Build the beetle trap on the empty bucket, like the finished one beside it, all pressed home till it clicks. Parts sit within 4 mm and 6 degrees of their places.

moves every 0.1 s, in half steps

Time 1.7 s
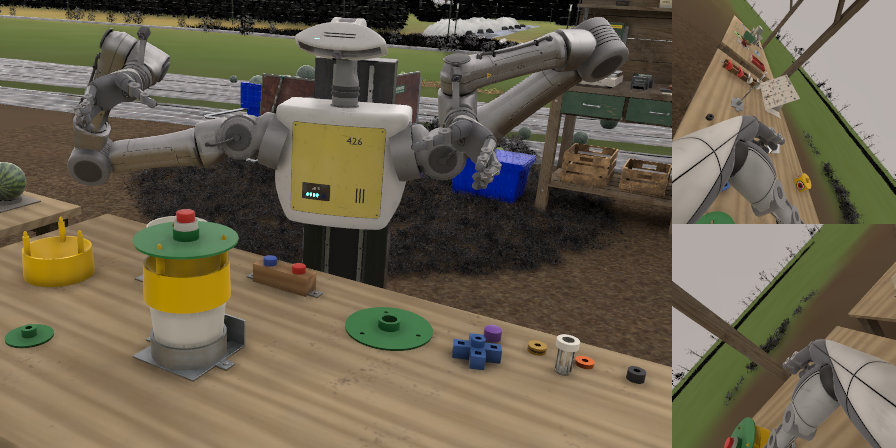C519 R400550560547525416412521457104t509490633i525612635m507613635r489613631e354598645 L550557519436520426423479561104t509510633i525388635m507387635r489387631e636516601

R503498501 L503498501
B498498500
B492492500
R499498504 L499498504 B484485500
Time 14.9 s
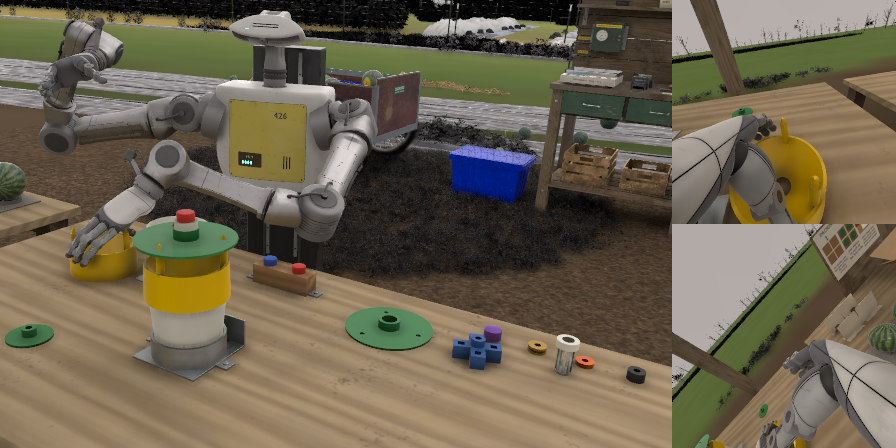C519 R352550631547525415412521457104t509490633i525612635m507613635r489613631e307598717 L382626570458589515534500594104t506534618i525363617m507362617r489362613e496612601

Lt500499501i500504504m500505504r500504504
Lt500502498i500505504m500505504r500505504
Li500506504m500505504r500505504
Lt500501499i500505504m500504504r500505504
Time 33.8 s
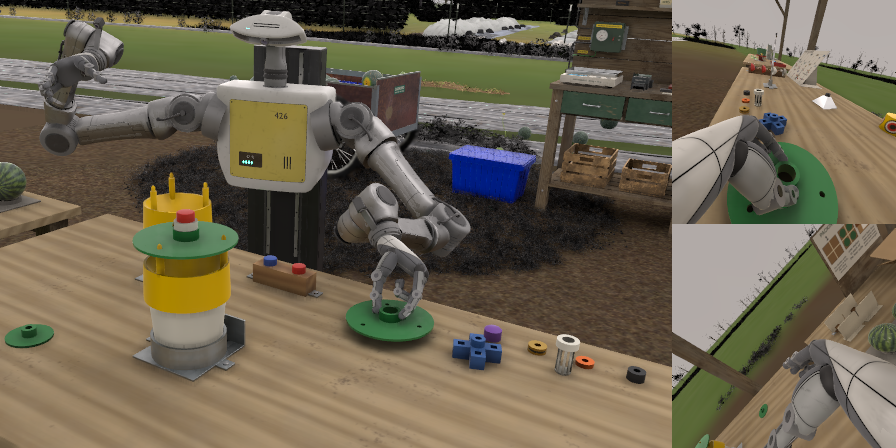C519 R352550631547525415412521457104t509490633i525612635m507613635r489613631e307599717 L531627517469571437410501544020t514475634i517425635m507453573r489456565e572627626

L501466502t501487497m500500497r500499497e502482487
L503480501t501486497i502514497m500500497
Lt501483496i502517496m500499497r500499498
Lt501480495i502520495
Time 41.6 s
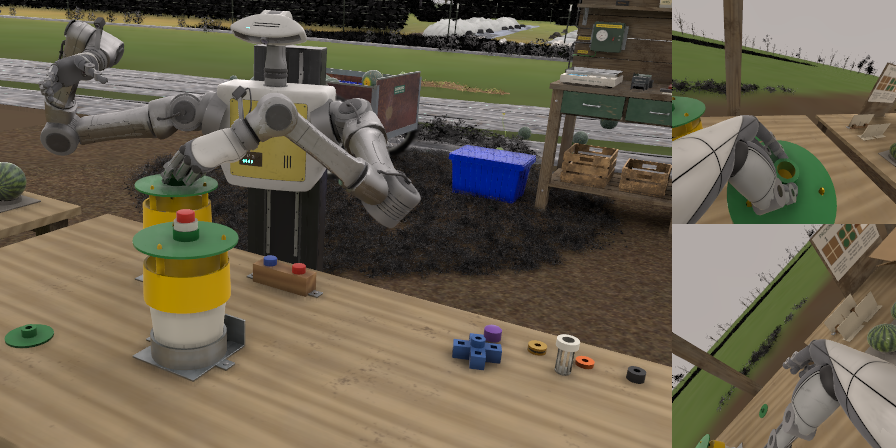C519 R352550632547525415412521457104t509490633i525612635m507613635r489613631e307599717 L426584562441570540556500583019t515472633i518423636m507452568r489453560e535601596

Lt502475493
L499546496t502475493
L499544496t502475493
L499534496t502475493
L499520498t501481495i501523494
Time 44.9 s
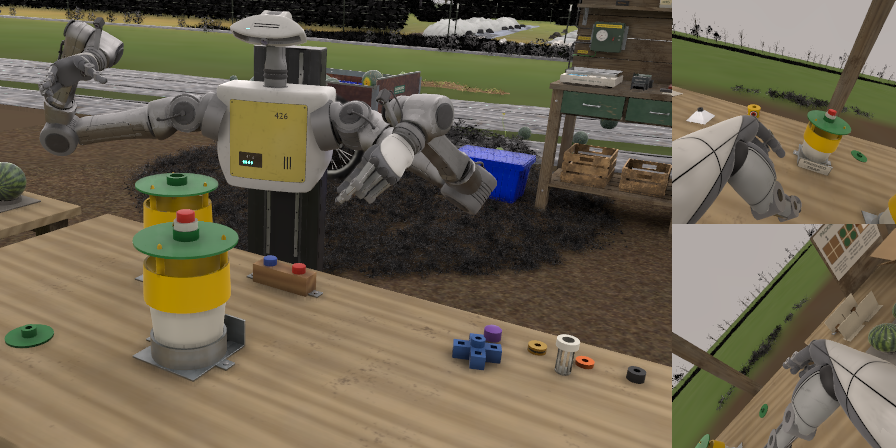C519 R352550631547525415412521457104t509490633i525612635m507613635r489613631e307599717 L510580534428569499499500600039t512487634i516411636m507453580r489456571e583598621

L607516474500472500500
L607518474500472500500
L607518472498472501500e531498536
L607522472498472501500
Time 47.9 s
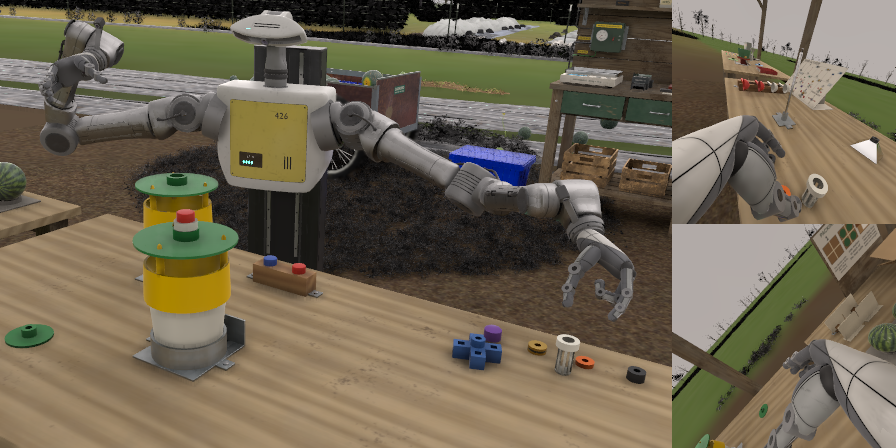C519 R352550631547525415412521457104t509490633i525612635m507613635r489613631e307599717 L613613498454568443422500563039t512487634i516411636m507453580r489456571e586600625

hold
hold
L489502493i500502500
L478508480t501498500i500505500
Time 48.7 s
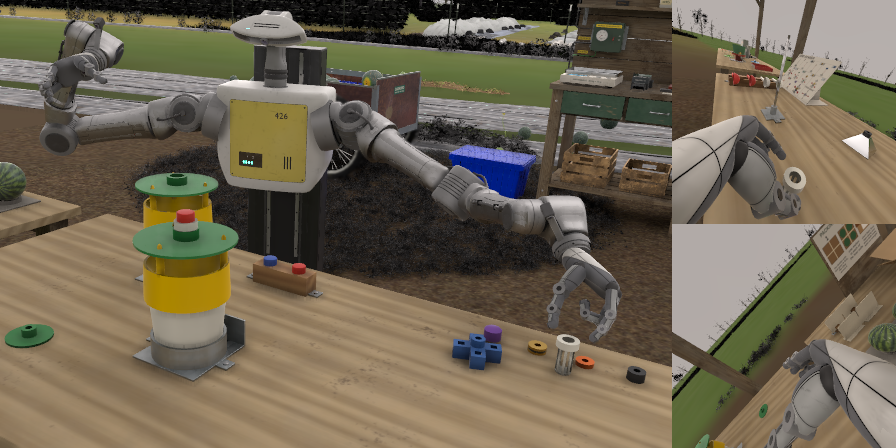C519 R352550631547525415412521457104t509490633i525612635m507613635r489613631e307599717 L604620488454568443422500563034t513485634i516416636m507453580r489456571e577600617

L480524479t501498500
L485516486t500499500i500503500
L492508494t500492499i501510499m500500498r500500499
Lt500499500i500499500m499500500r500500501
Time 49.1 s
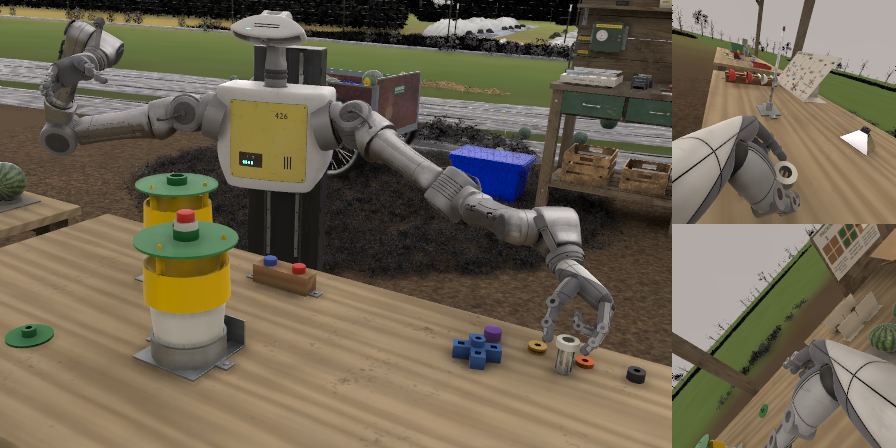C519 R352550631547525415412521457104t509490633i525612635m507613635r489613631e307599717 L601623485454568443422500563026t514480634i517422635m507453579r489456571e572600613

Li500496500r500500501
Li499495500m500500501
Lt500501500
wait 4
L501498504
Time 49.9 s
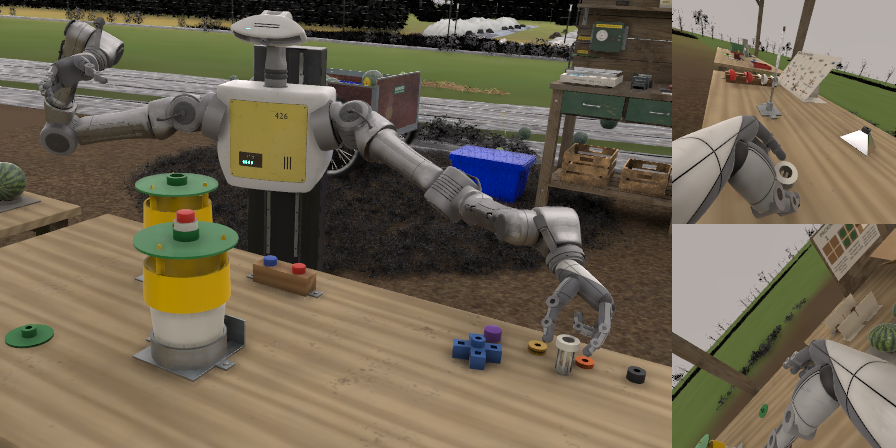C519 R352550631547525415412521457104t509490633i525612635m507613635r489613631e307599717 L601623485454568443422500563031t513482634i516417635m507453580r489456572e572600613

hold
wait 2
L501496504
Lt500498500i500501500
L501496504t501495500i500505500
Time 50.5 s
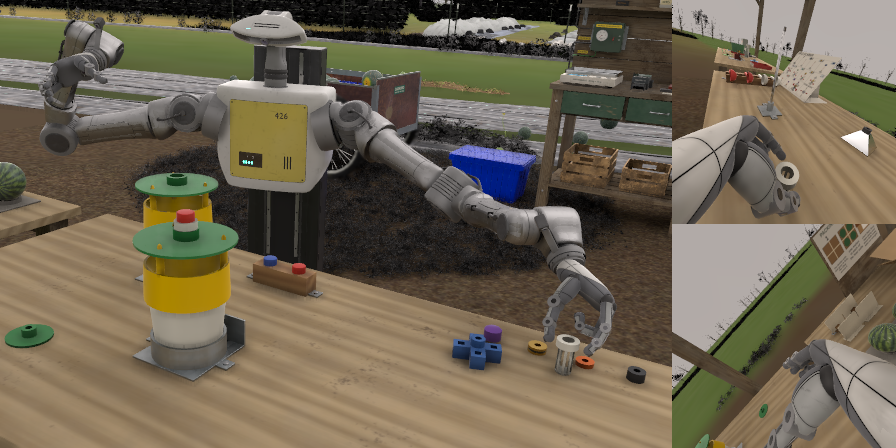C519 R352550631547525415412521457104t509490633i525612635m507613635r489613631e307599717 L601623485454568443422500563031t513482634i516417635m507453580r489456572e573600613

hold
Lt501496500i500505500
Lt500497500i500504500
Lt500497500i500504500
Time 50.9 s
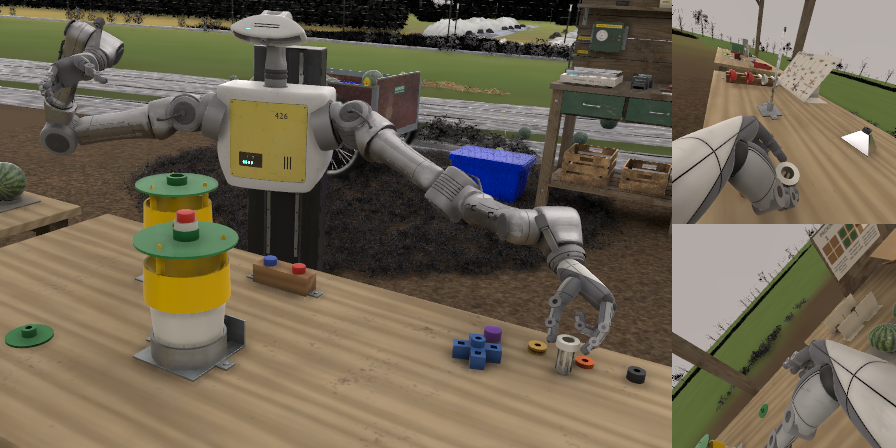C519 R352550631547525415412521457104t509490633i525612635m507613635r489613631e307599717 L602623485454568443422500563022t514477634i516423635m507453580r489456572e573600613

Lt501496500i500504500
Lt501496500i500504500
Lt501496500i500505500
Lt499500500i500501500
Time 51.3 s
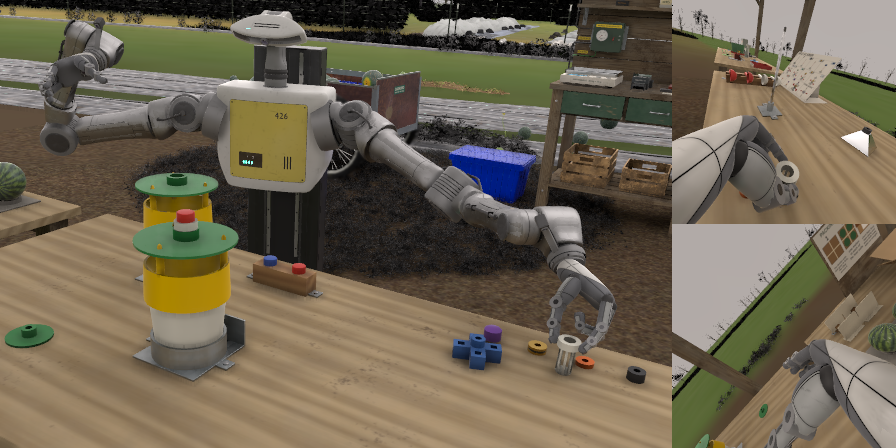C519 R352550631547525415412521457104t509490633i525612635m507613635r489613631e307599717 L602623485454568443422500563017t515473634i516426636m507453580r489456572e573600613

Lt500495499i500506499m500500499r500500499
Lt501489497i502511497m500500497r500500497
L499496503t501486496i502514496m500500496
L499486503t501486497r500500497
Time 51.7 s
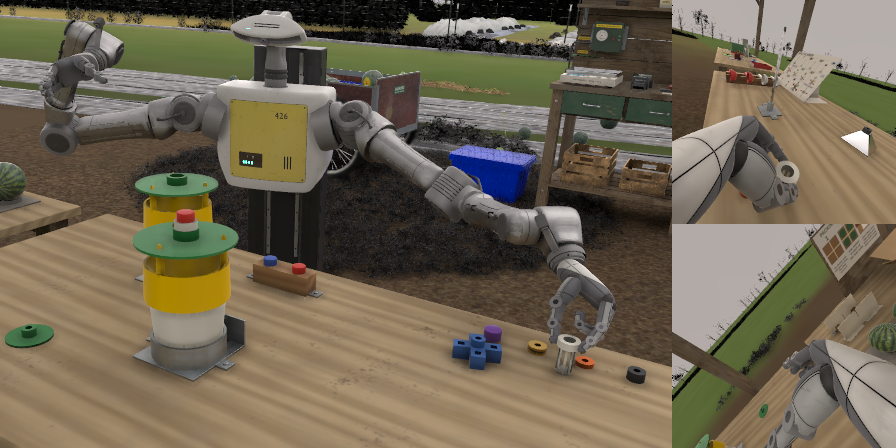C519 R352550631547525415412521457104t509490633i525612635m507613635r489613631e307599717 L601623485454568443422500563016t515472634i517428635m507453577r489456569e573600613

L499474504t501485497i501513497m500500497r500500497
L501460504t501485497m500500497r500500497
L501456502t501485497m500500497r500500497
L499460503t501486497i502514496m500500497r500499497
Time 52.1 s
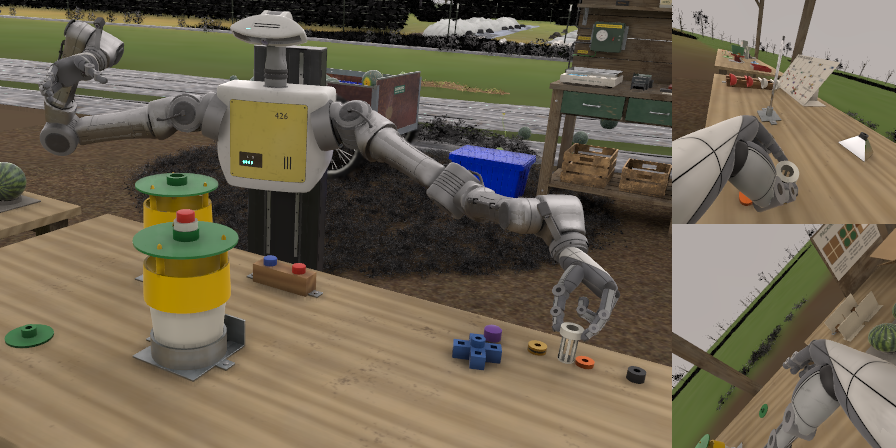C519 R352550631547525415412521457104t509490633i525612635m507613635r489613631e307599717 L602617485454568443422500563015t515472634i516427635m507453573r489456565e573598613

L499472503t501487497m500500497r500499497
L499486504t501486496m500500497r500499497
L499494503t501486496m500500497r500499497
Lt501486496m500499498
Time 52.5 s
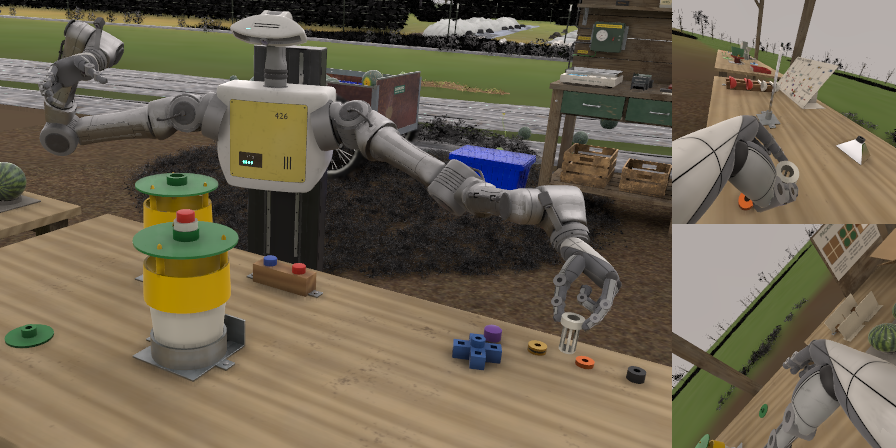C519 R352550631547525415412521457104t509490633i525612635m507613635r489613631e307599717 L602613486454568443422500563015t515472634i516428635m507453570r489455561e574596613

Lt501486497m500499498r500499499
L497494503t501486497m500498499
L488482508500502500500t501486497m500499499e511498507
L474466515500506500500t501485497
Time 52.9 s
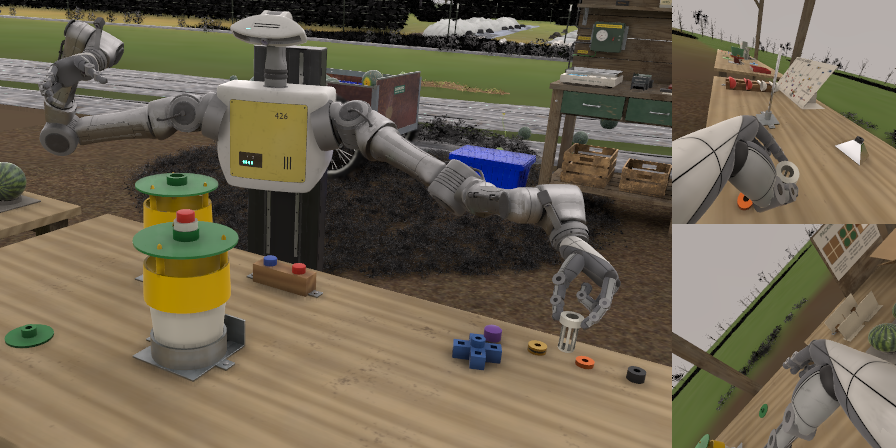C519 R352550631547525415412521457104t509490633i525612635m507613635r489613631e307599717 L601612486454568443422500563016t515472634i516428635m507451568r489454560e575596613

L448450526500510500500t501485497
L426442536500512500500t501485496
L410444541500514500500t501485496
L405446543500516500500t501486496
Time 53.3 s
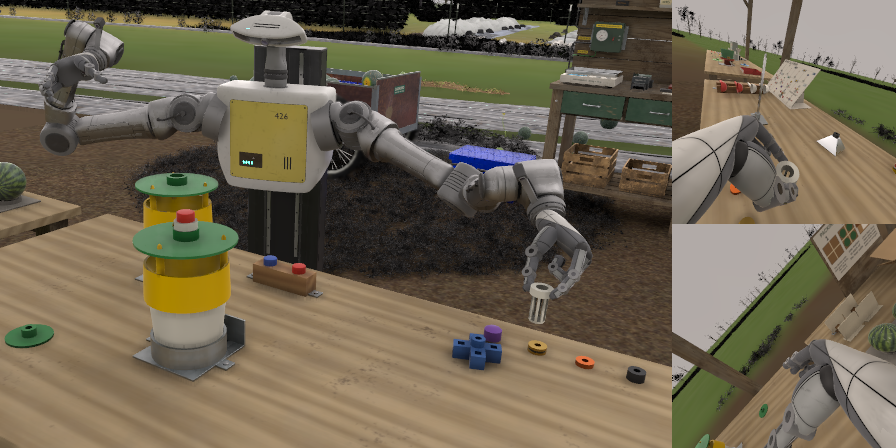C519 R352550631547525415412521457104t509490633i525612635m507613635r489613631e307599717 L587602492450568446427501568016t515472634i516428635m507451567r489454560e581600620

L401450544499518503500t501486496
L401454544499520503500t501486496e516502516
L401456544501520502500t501486497
L401456544500520500500t501486497
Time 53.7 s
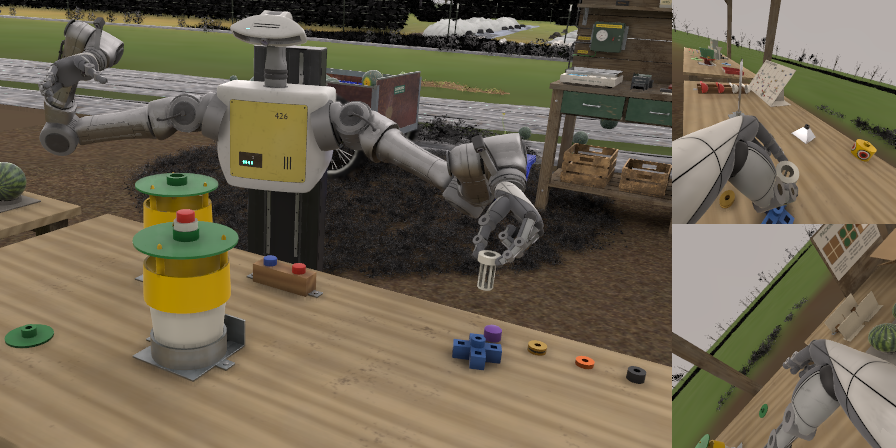C519 R352550631547525415412521457104t509490633i525612635m507613635r489613631e307599717 L566592501444568452436501577016t515472634i516428635m507451567r489454560e585601624

L398458543500520500500t501486497
L398462543501520502500t501485497
L399462545501520502500t501485497
L399464545501522502500t501485496
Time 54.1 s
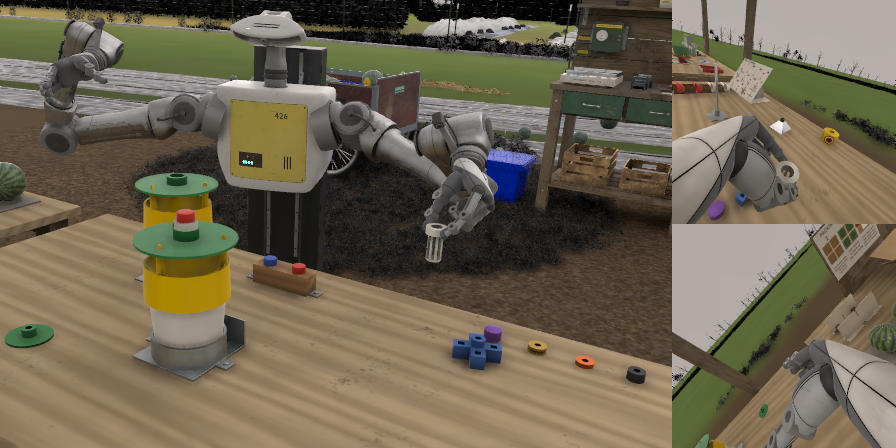C519 R352550631547525415412521457104t509490633i525612635m507613635r489613631e307599717 L545585510438568460446501584016t515472634i516428635m507451567r489454560e584601624

L397464546500522500500t501485496
L397466544500522500500t501485496
L397468544500522500500t501486496
L397470546501522502500t501486496e479486475
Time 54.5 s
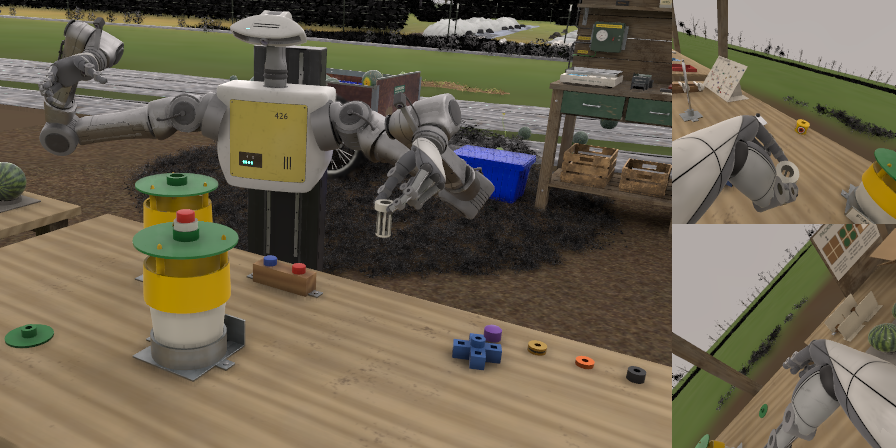C519 R352550631547525415412521457104t509490633i525612635m507613635r489613631e307599717 L523578519433568469459501591016t515472634i516428635m507451567r489454560e581601620

L397470546501522502500t501486497
L397470546500520500500t501485497
L397472544500520500500t501485497
L397474544500520500500t501485496
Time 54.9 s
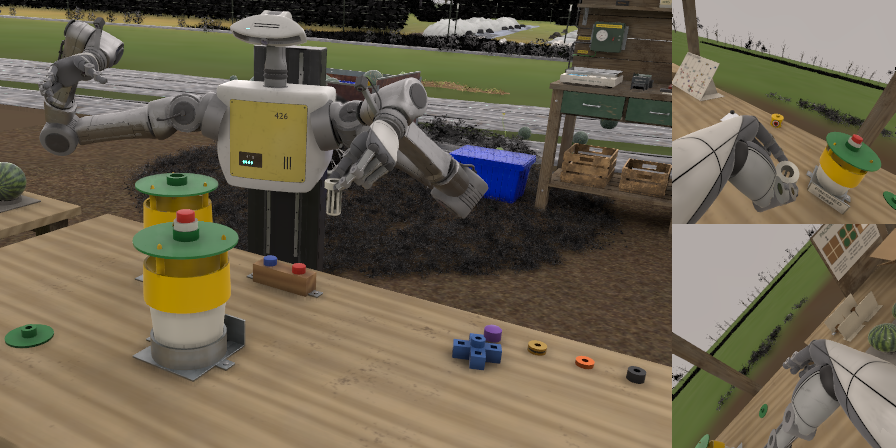C519 R352550631547525415412521457104t509490633i525612635m507613635r489613631e307599717 L501573529430568479472501596016t515472634i516428635m507451567r489454560e575598614

L397476546500522500500t501485496
L397478546500520500500t501485496
L397478546501520502500t501486496
L397480546501520502500t501486496
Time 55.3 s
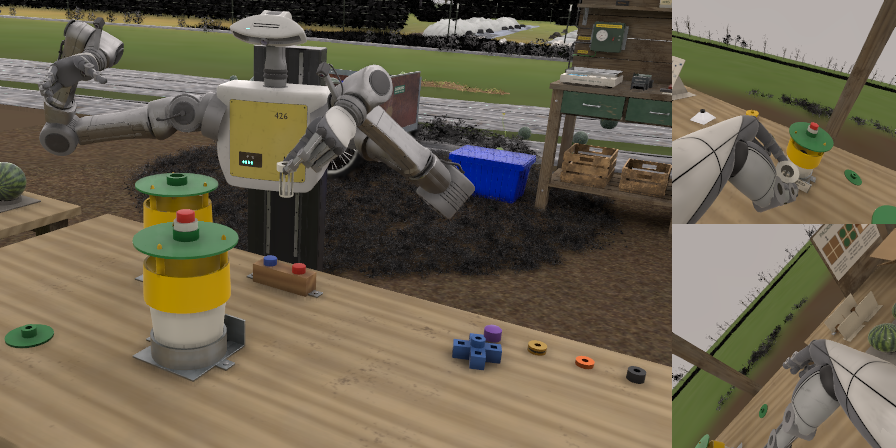C519 R352550631547525415412521457104t509490633i525612635m507613635r489613631e307598717 L479568539427568489486501599016t515472634i516428635m507451567r489454560e566597607

L397482546500518500500t501486497
L397484546500518500500t501485497
L397486546500518500500t501485497
L397488546501518502500t501485496
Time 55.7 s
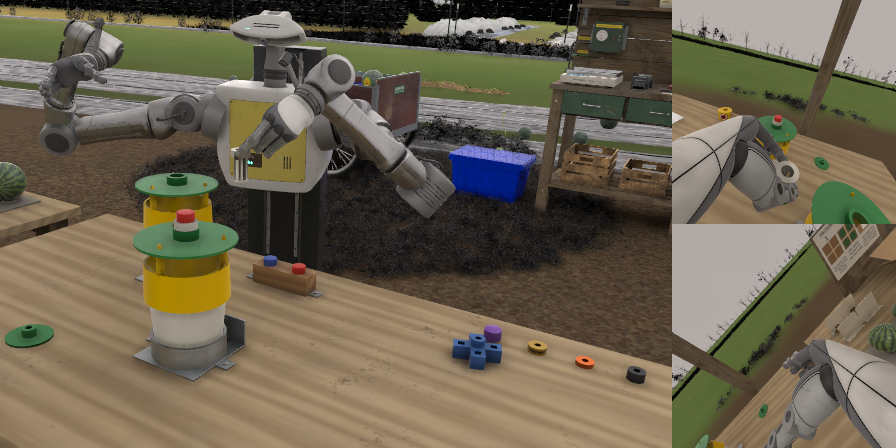C519 R352550631547525415412521457104t509490633i525612635m507613635r489613631e307598717 L457565548427568499499501600016t515472634i516428635m507451567r489454560e553594600

L397492546501516502500t501485496
L397496546500514500500t501485496
L407500542498512501500t501486496
L420504538499512503500t501486496
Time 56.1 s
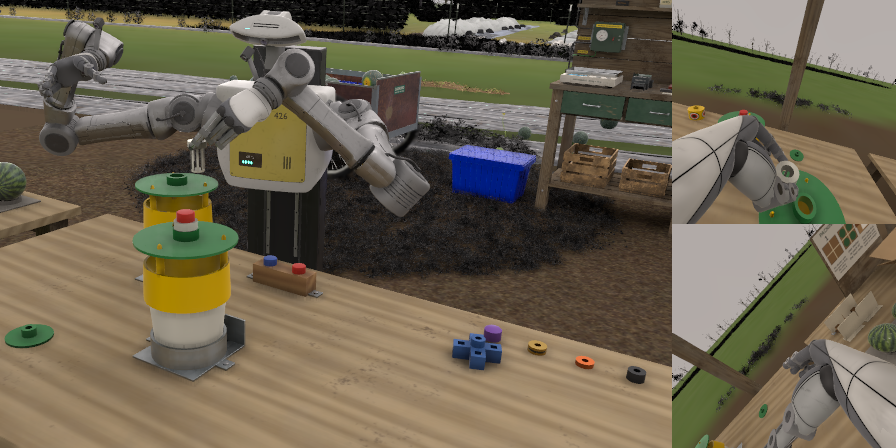C519 R352550631547525415412521457104t509490633i525612635m507613635r489613631e307598717 L435565557427568506510501600016t515472634i516428635m507451567r489454560e538593595

L442508528501508502500t501485497
L464508519500506500500t501485497
L484506510t500485497
Lt501485496
